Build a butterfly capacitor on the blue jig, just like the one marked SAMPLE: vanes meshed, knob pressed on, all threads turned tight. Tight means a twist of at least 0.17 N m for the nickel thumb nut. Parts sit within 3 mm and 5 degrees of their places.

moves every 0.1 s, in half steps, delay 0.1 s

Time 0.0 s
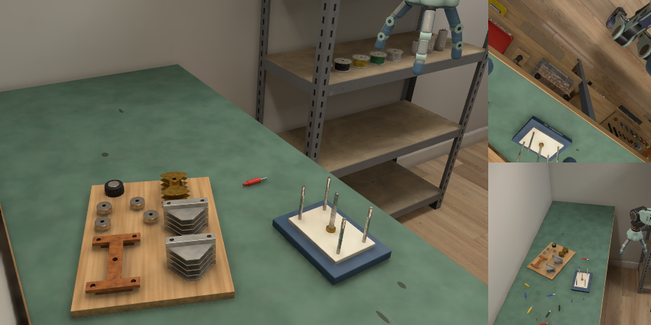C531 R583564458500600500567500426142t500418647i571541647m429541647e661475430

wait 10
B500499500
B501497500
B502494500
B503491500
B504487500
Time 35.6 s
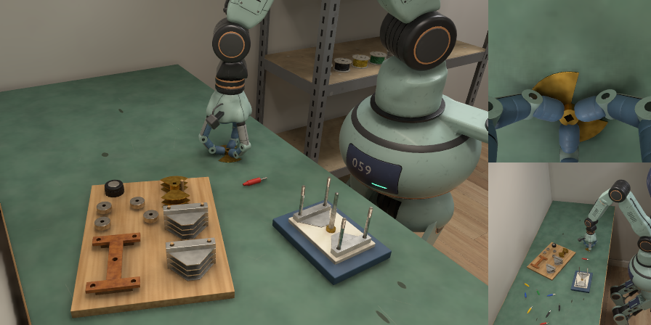C531 R495626465499600499435500576012t500486632i512507632m488506631e541489471

Rt500507496
R500500500
hold
hold
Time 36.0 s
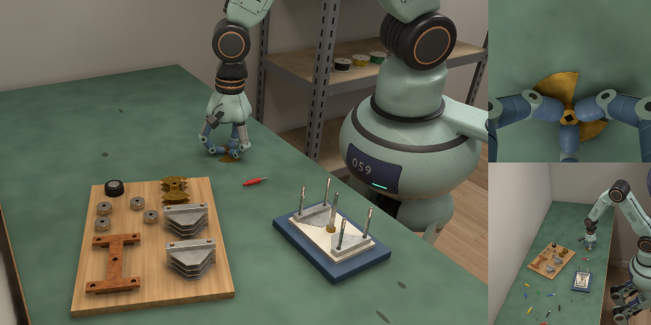C531 R495626465499600499435500576012t500486632i512507632m488507631e541489471

hold
Rt500505497i494495495m506497496
R502498500t500501499i499499499m501499499
R502496500t500498500i501501500m499501500
R500494500t500496500i503502500m497502500
R500482500t500493500i506503500m494503500
R500466500t500493500i507504500m494504500
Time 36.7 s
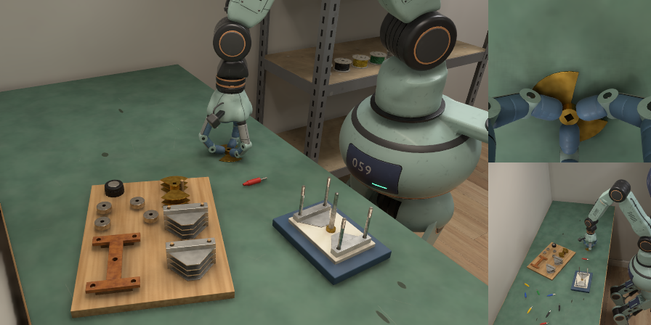C531 R495625465499600499435500576016t500483632i514508632m487507632e541488471

R500444500t500496501i504503501m495503501
R500428500i502501500
R500438502500510498500
R498456500500524498500
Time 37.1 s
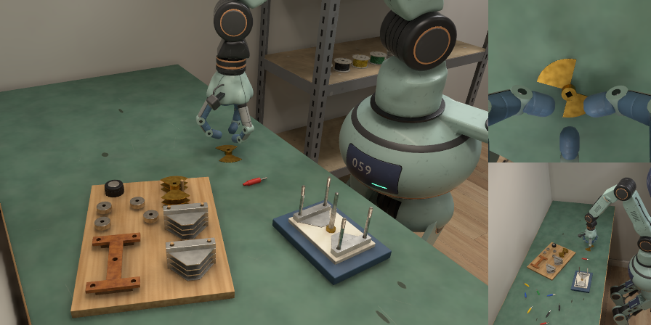C531 R495614465499600499435500576028t500477633i519511633m481511632e550483473

R498480500502546498500
R498498500502564498500
R498512500502560498500
R500516500502542500500
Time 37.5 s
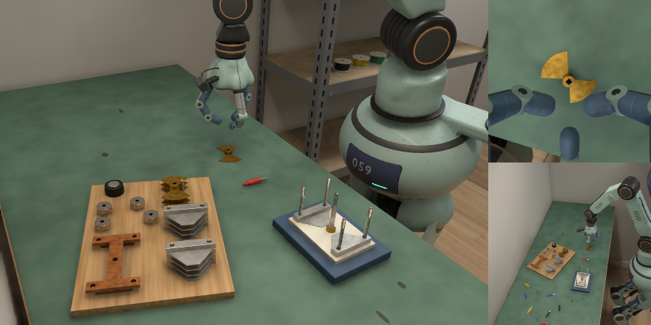C531 R495608466500600499462501593029t500477633i519511632m481511632e553481474

R500512500502522500500
hold
hold
hold
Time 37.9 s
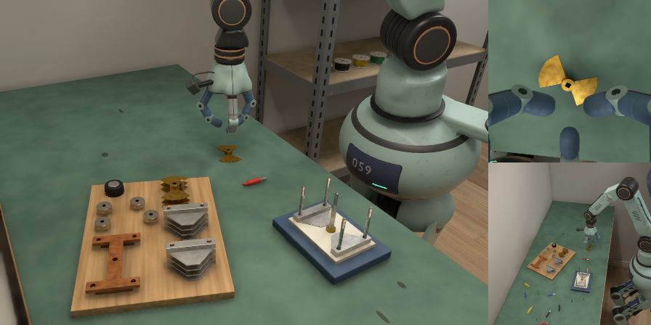C531 R495611466500600500481500598029t500477633i519511632m481511632e551482473

R502508500
R504518499498500500500
R502532500
R500544500
